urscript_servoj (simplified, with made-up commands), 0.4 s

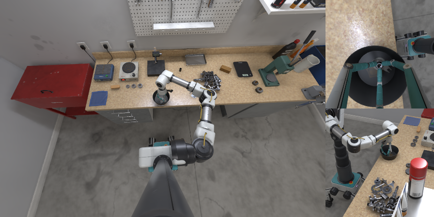R joints 76 28 -81 87 -103 94 99, 522 -46 26, -2 -4 -100, -75 66 -1, 17, tips 0 -16 199, 14 6 199, -12 6 199. Torso joints 418. Camera 42 -10 1017, 36 -2 -93, -7 -100 0
servoj([1.3238, 0.4822, -1.4203, 1.5186, -1.8039, 1.6334, 1.7358])
rq_move(231)
set_thumb([0.000, -0.016, 0.199])
set_index([0.014, 0.006, 0.199])
set_middle([-0.012, 0.006, 0.199])
set_torso([0.418])

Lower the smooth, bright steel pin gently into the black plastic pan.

servoj([1.4056, 0.5182, -1.3714, 1.5510, -1.7314, 1.7237, 1.7272])
rq_move(228)
set_thumb([0.000, -0.015, 0.198])
set_index([0.014, 0.008, 0.199])
set_middle([-0.014, 0.008, 0.199])
